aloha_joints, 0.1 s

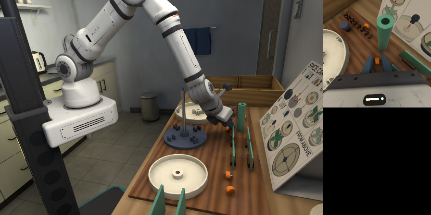R joints 64 49 107 93 30 41, 426 -487 41, 62 -12 -77, -19 -98 0, 26. Torso joints 528. Base. Camera -226 -860 428, 60 71 -38, 74 -67 -8
[1.113, 0.848, 1.863, 1.618, 0.530, 0.716, 0.23, 0.528, 0.000, 0.000, 0.000]

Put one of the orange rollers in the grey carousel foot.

[1.113, 0.848, 1.863, 1.618, 0.530, 0.715, 0.00, 0.528, 0.000, 0.000, 0.000]
